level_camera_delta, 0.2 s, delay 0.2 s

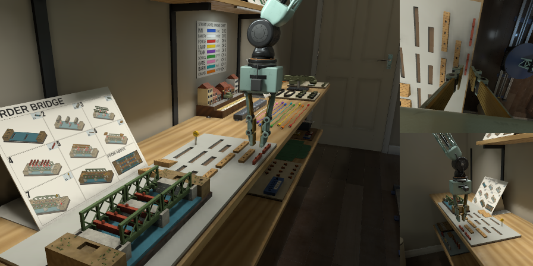R 193 336 1045, -1 100 -2, 90 0 -43, 21. Camera 430, 0 29 96, 100 0 0

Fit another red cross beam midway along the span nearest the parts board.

R503526505502502499500
